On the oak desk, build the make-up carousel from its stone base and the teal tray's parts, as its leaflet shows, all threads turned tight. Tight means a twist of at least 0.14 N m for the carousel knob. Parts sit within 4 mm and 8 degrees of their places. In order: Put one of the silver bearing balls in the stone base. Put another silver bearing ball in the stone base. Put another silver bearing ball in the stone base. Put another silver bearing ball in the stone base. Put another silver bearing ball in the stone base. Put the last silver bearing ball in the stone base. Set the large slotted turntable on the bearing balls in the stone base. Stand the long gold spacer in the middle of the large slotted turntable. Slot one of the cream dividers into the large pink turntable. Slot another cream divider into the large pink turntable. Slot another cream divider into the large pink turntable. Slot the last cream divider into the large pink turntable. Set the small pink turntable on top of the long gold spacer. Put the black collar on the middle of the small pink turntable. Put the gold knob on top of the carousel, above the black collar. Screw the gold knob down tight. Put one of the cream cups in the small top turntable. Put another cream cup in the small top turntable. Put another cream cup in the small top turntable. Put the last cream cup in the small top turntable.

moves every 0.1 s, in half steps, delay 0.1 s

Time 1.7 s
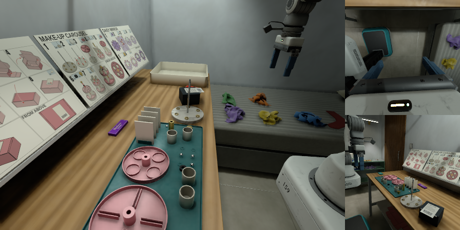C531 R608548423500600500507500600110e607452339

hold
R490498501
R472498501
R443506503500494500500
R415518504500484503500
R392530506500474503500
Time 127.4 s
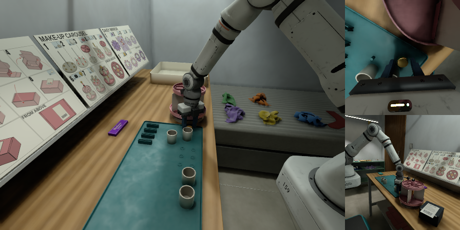C531 R522617417500600499590500544044e558485374

hold
R501500499500500500460
R501500499500500500460
R500500500500500500460
R500498500500500500463
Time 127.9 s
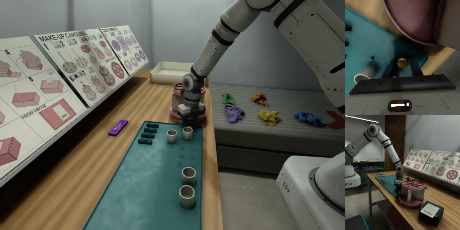C531 R522617417500600499590500544037e558485374

hold
hold
R500496500
R500476500
R500452500
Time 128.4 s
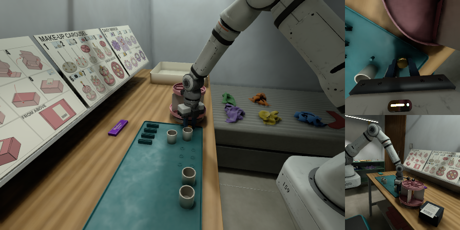C531 R522617417500600499590500544030e558485374

R501422501500490500500
R500402503500482500500
R500392506500478500500
R500390506500476500500
R500390508500474500500
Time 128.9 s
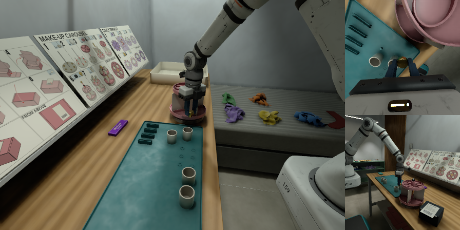C531 R522593418500600500584500555030e565474366

R502390511499474499500
R502390517499476499500
R500392524500476500500
R500396533500476500500
R501402543500476500500
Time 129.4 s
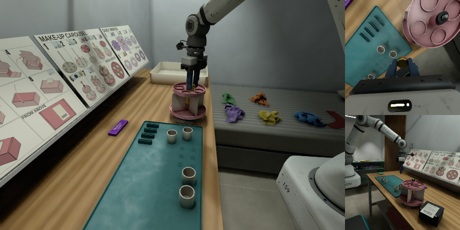C531 R522564422500600500568500573030e573465357

R501420561500476500500
R502444577500476500500
R504484591500476500500
R504518596500478500500
R503540589500480500500
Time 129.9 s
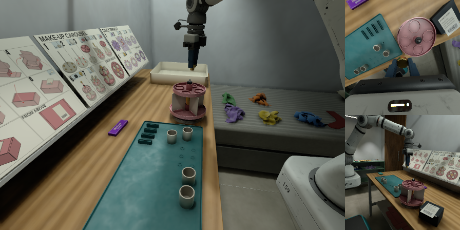C531 R523550441500600499550501586030e573469364

R502548574501482499500
R502548555503488500500
R502544541
R502534526
R499524511
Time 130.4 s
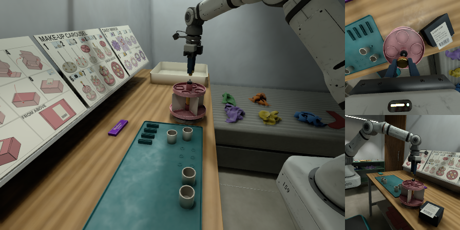C531 R523561457500600499541501591030e569483379

R500512503
hold
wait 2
R500502500
R500504500
R500508500
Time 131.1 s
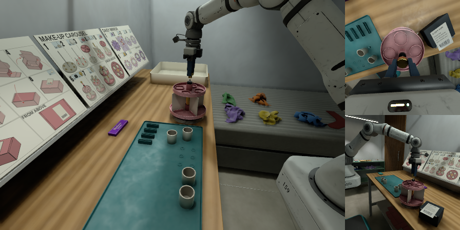C531 R523564458500600500541500591030e568485380

R500508500
R501508499
R501508499
R500508500
R500508500
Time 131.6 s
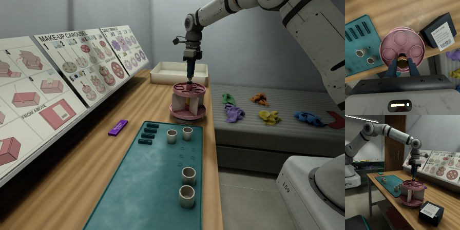C531 R523566458500600500541500591030e568485381

hold
hold
R500502500499544499500
R500502500499588499500
R500502500500604500500
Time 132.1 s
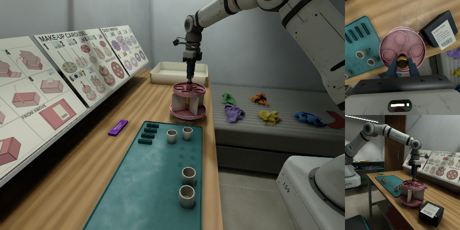C531 R523567458500600499551501586030e568485381

R500502500500606500500
R501502501500606500500
R501502501500606500500
R501502501500608500500
R501502501500608500500
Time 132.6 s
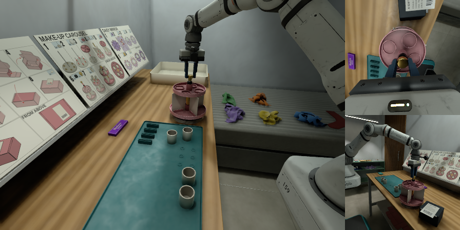C531 R523567458500600499599500516030e568486381

R501502501500606500500
R501502501500606500500
R501502501500606500500
R501502501500608500500
R503502500500608500500
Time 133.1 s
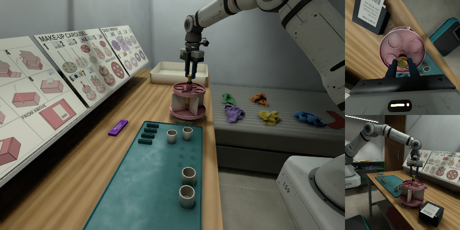C531 R523567458500600499568500426030e568486381

R503502500500606500500
R503502500499606499500
R503502500499606499500
R503502500499606499500
R503502500499600499500
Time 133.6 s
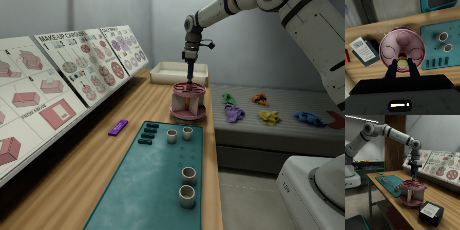C531 R523567458499600499467499406030e568486381

R501502499499564499500
hold
R501502499500504500500
hold
hold
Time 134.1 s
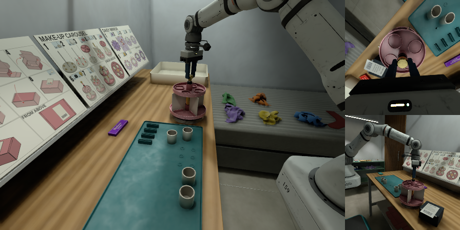C531 R523567458499600499427499432030e568485381

R500500500500500500500
hold
hold
hold
R500500500500500500510
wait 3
R500498500500496500500
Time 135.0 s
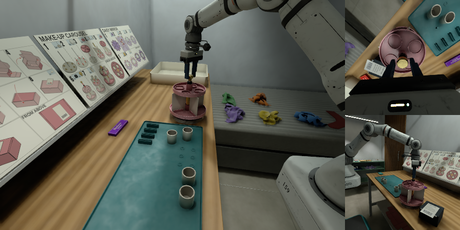C531 R523568458499600499427499432040e568486381

R501500499500462500500
R501500499500418500500
R501500501500394500500
R501500501500390500500
R500500500500388500500
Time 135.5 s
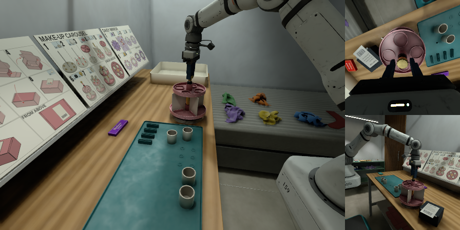C531 R523568458500600499468499405040e568485381

R500500500500388500500
R500500500500388500500
R500500500500388500500
R500500500500388500500
R500500500500390500500
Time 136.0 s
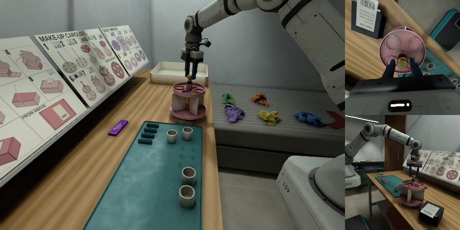C531 R523568458500600499565500424040e568486381

R500500500500390500500
R501500499500388500500
R501498499500388500500
R500498500500388500500
R499500501500388500500
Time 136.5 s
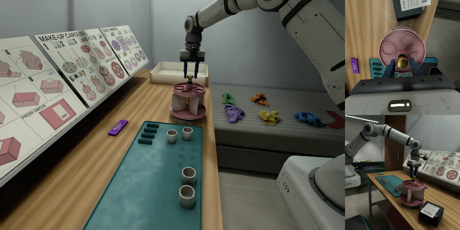C531 R523568458500600499599500516040e568485381

R500500500500388500500
R500500500500390500500
R501500499500390500500
R500500500500388500500
R500498500500388500500
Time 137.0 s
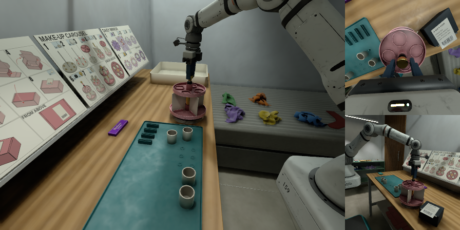C531 R523568458500600499538501593040e568486381

R500498500500388500500
R500500500500388500500
R500500500500390500500
R500500500500390500500
R501500499500388500500
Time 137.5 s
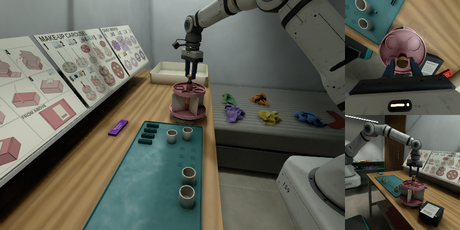C531 R523568458500600499440501580040e568486381

R501500499500388500500
R500500500500388500500
R500500500500392500500
R500500500500426500500
R500500500499468501500
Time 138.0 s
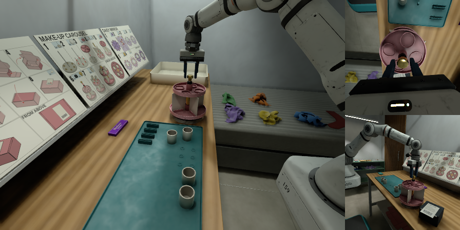C531 R523568458500600499400500491040e568486381

hold
R500500500500500500460
hold
hold
hold
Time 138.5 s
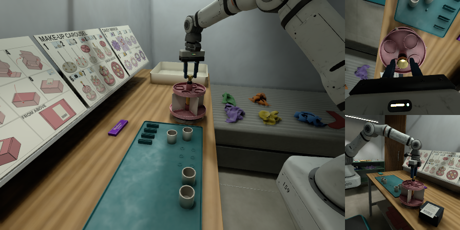C531 R523568458500600499403500477035e568486381

hold
hold
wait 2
R501500501500546500500
R501500501500592500500
R501500501500610500500
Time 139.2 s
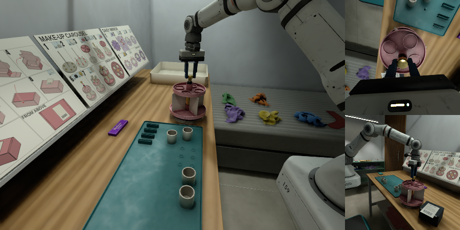C531 R523568458500600499401500489030e568486381

R501500501500612500500
R501500501501612499500
R501500501501612499500
R501500501500612500500
R501500501500612500500
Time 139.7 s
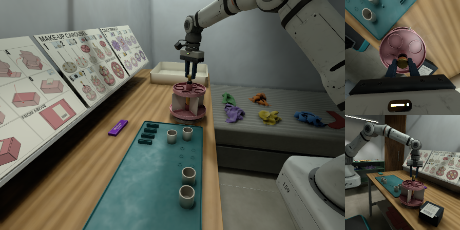C531 R523568458500600499439501579030e568486381

R501500501500612500500
R503500500499612499500
R503500500499612499500
R503500500499612499500
R501500499499612499500
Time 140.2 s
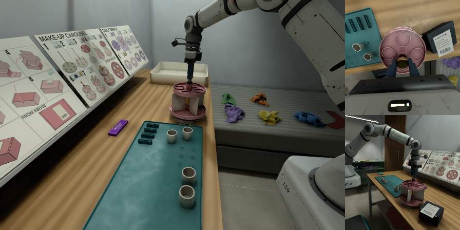C531 R523568458499600499537501593030e568486381

R501500499499610499500
R501500499500610500500
R501500499500612500500
R501500499499612499500
R501500499499612499500
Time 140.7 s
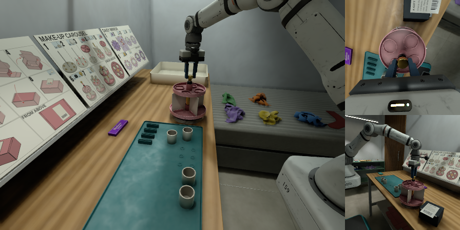C531 R523568458499600499599501517030e568485381

R501500499500612500500
R500500500500612500500
R500500500499612499500
R500500500499612499500
R500500500500612500500
